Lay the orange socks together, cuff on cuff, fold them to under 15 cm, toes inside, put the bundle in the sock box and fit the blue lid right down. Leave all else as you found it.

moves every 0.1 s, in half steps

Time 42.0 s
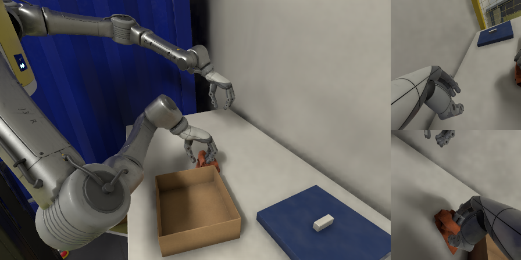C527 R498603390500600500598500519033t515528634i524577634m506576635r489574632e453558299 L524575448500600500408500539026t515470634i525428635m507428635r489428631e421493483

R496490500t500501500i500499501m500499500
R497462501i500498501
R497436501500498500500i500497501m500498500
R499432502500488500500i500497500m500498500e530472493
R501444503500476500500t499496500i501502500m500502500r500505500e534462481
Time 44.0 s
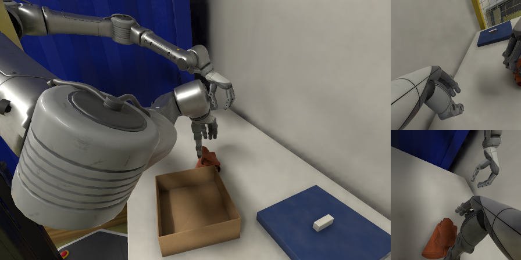C527 R502589392501600500530500596104t509490633i525612635m506612635r489613631e474523284 L524575448500600500408500539026t515470634i525428635m507428635r489428631e421493483

R502498501500462500500
R501498503500462500500
R503498504499460502500
R504498502499462502500
R504498502500468500500
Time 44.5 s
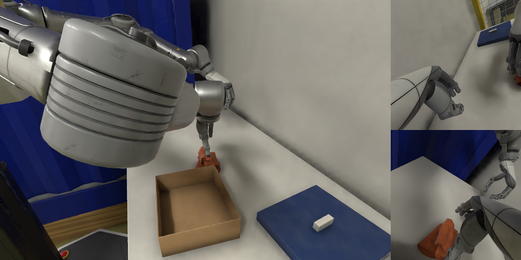C527 R503589392500600500494500600104t509490633i525612635m506612635r489613632e481512288 L524575448500600500408500539026t515470634i525428635m507428635r489428631e421493483

R502498501500476500500
R497498501499484502500
R497496501499492502500
hold
hold
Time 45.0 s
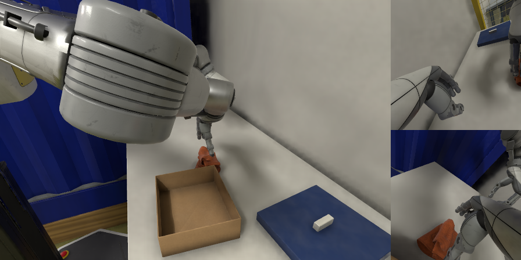C527 R504589392500600500481500598104t509490633i525612635m506612635r489613632e483509290 L524575448500600500408500539026t515470634i525428635m507428635r489428631e421493483

R497502501
R496522503
R495546506
R492556507
R494556504
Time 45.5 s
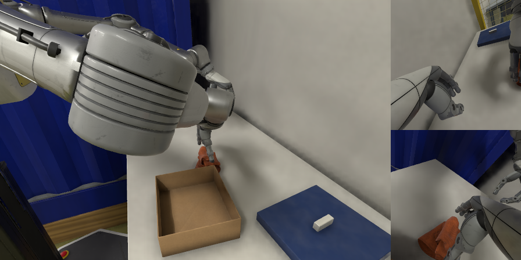C527 R503598393500600499481500598104t509490633i525612635m506612635r489613632e483514293 L524575448500600500408500539026t515470634i525428635m507428635r489428631e421493483

R495550502501500498500
R497544501
R497542501
R497536501
R495522502
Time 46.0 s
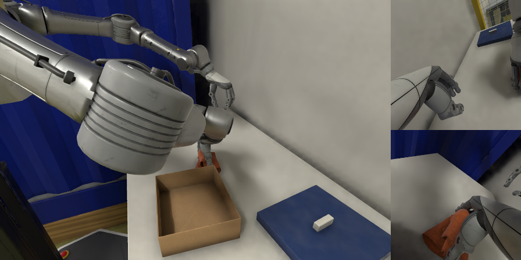C527 R503609393500600500481500598104t509489633i525612635m506612635r489613632e481522296 L524575448500600500408500539026t515470634i525428635m507428635r489428631e421493483

hold
hold
Rt500503501i500498500m500498500r500498500
Rt501506501i500495500m500495500r500495500
Rt501509501i500492500m500491500r500492500
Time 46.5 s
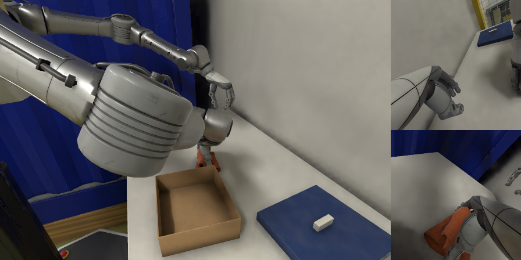C527 R503611394500600500481500598102t509492634i525609635m506611635r489611632e481522296 L524575448500600500408500539026t515470634i525428635m507428635r489428631e421493483

Rt502510500i500491500m500489500r500490500
Rt501508500m500495500r500491500
Rt501503500i500495500m500495500r500496500
Rt500501500i500499500m500499500r500496500
Rt500514500i500492500m500495500r500495500
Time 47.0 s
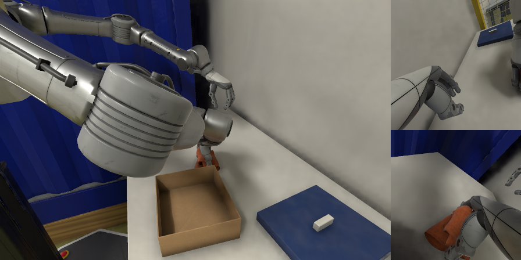C527 R503611394500600500481500598083t511501634i525599635m506601635r489600632e481522296 L524575448500600500408500539026t515470634i525428635m507428635r489428631e421493483

Rt501527499i499485501m500492500
Rt503539495i499478499m500487499r500496500
Rt502534492i499478497m500484498r500494500
R498500499t502528491i499477495m500482498r500491500
Rt500512496i499486497m500485499r500490500
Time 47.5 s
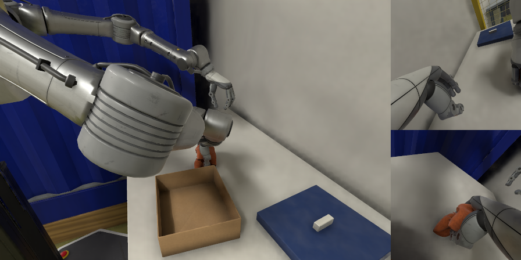C527 R503611393500600500481500598020t518542629i524574633m506582633r489590632e481522296 L524575448500600500408500539026t515470634i525428635m507428635r489428631e421493483

Rt498501501i500493500r500489500
Rt498496502i500496500m500496501r500489500
Rt498495502i500497500r500489500
R497490501t498496501i500498500r500490500
R497466501t499497501i500499500
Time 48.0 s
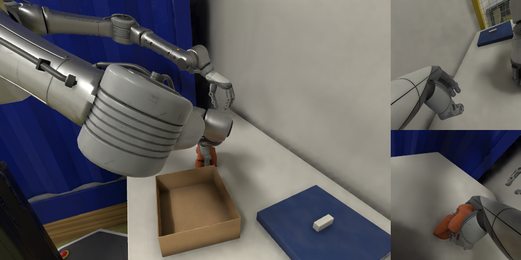C527 R503611393500600500481500598023t516534632i524571634m506574634r489573632e481522296 L524575448500600500408500539026t515470634i525428635m507428635r489428631e421493483

R496440498t499497501i500500501e512464490
R495422493t499498501m500500501
R492416485r500499500
R486418462r500498500
R481426439499502502500m500499500
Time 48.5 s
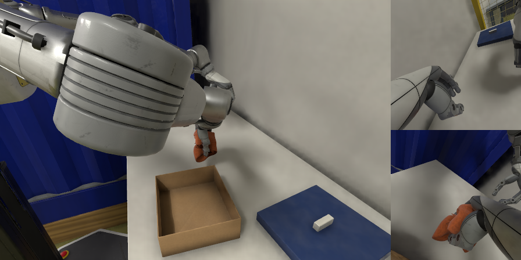C527 R502592389501600500481500598028t515529634i524572635m506574635r489569632e482510288 L524575448500600500408500539026t515470634i525428635m507428635r489428631e421493483

R475440421499508502500
R474454413500516500500t500501500
R474476418500526500500
R475494425499534502500
R476504430499536502500t500501500
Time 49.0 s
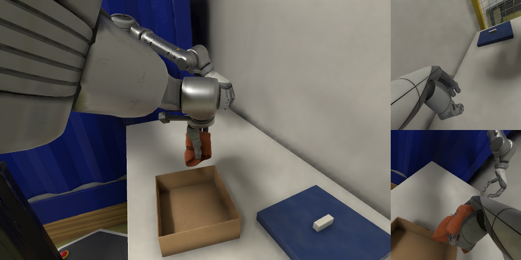C527 R496582368501600500499500600028t515529634i524572635m506574635r489568632e471497268 L524575448500600500408500539026t515470634i525428635m507428635r489428631e421493483

R480504432500536500500
R479504434502536501500
R476504435502536501500t500501500
R475506434500536500500m500499500
R478506436498536499500
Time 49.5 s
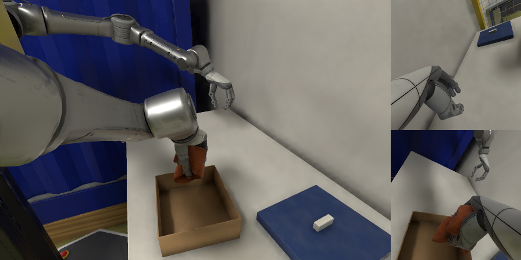C527 R492583351500600500532500595029t515528634i524572635m506574635r489568632e456493253 L524575448500600500408500539026t515470634i525428635m507428635r489428631e421493483

R483504449500530500500r500499500
R487502462500520500500
R492502480498510499500
hold
hold
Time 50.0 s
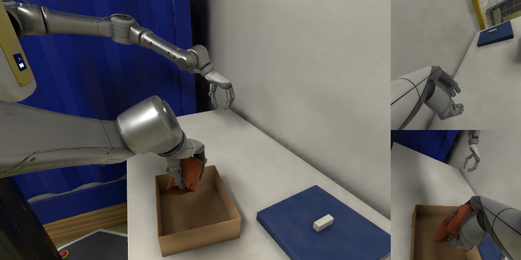C527 R489584342500600500547500588029t515528634i524572635m506573636r489567632e448493248 L524575448500600500408500539026t515470634i525428635m507428635r489428631e421494483

R497498501500500500500
hold
hold
hold
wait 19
R497524501
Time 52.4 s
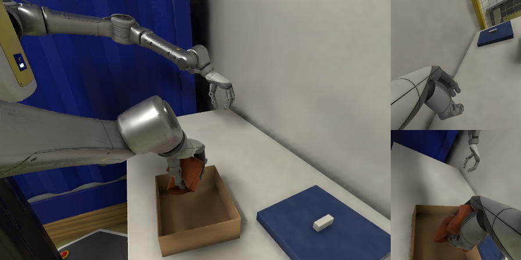C527 R489585342500600500546500589029t515528634i524572635m506573636r489567632e448493248 L524575448500600500408500539026t515470634i525428635m507428635r489428631e421493483

R498554499
R496572498
R497574501
R497564501t499496500i501505500m500504500r500506500
R497548501t498487500i501514500m500513500r500516501
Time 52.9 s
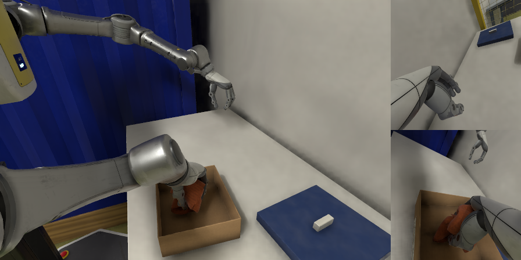C527 R490603342500600500547500589034t514526634i525575636m506576636r489571632e446509250 L524575448500600500408500539026t515470634i525428635m507428635r489428631e421493483

R496540500t497482500i500520500m500517500r500521500
R496534500t500502500i500498500m500498500r500503499
R497520501t501505500i500494500m500495500r500498499
Rt501503499i500497499m500497499r500500499
Rt499494499i500506499m500506499r500507500
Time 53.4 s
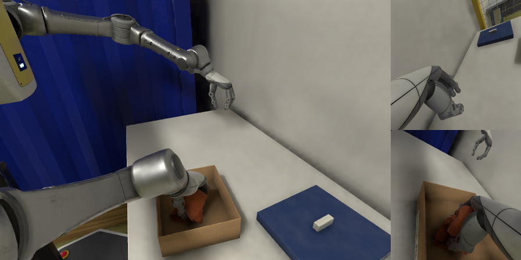C527 R489609342500600500547500588047t513519634i525582635m506582635r489583631e445516251 L524575448500600500408500539026t515470634i525428635m507428635r489428631e421493483

Rt498489499i500510500m500509500r500510500
Rt498489500i500510500m500510500r500511500
Rt498490500i500511500m500511500r500511500
Rt498491500i500511500m500511500r500511500
Rt499493500m500508500
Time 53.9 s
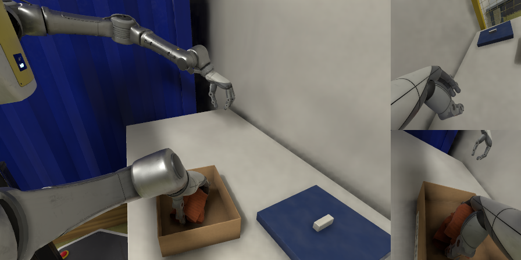C527 R489609342500600500547500588080t511503634i525600635m506599635r489600632e445516251 L524575448500600500408500539026t515470634i525428635m507428635r489428631e421493483

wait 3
Rt500499500i500502500m500502500r500502500
Rt499495500i500505500m500505500r500505500
Rt499492500i499505501m500508500r500508500
Rt499492499i499505500m500509500r500509500
Rt499495499i500505499
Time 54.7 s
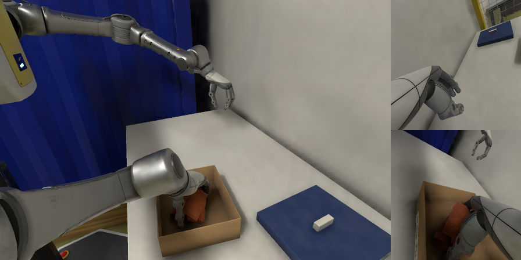C527 R489609342500600500547500588101t509492634i525608636m507610635r489610632e445516251 L524575448500600500408500539026t515470634i525428635m507428635r489428631e421493483

Ri500505499
hold
hold
hold
hold
R497472501
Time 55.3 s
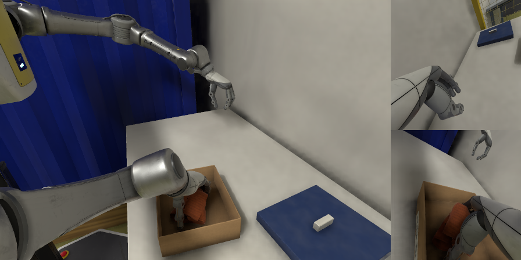C527 R489609342500600500547500588104t509490633i525613635m507613635r489613632e445516251 L524575448500600500408500539026t515470634i525428635m507428635r489428631e421493483

R497442501
R496420500
R496412500
R497420501
R497438501
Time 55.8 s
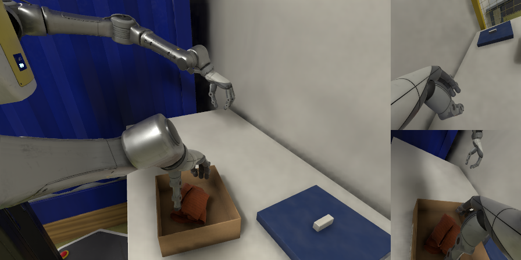C527 R490592342501600500547500588104t509490633i525613635m507613635r489613632e447499248 L524575448500600500408500539026t515470634i525428635m507428635r489428631e421493483

R496466500
hold
hold
hold
hold
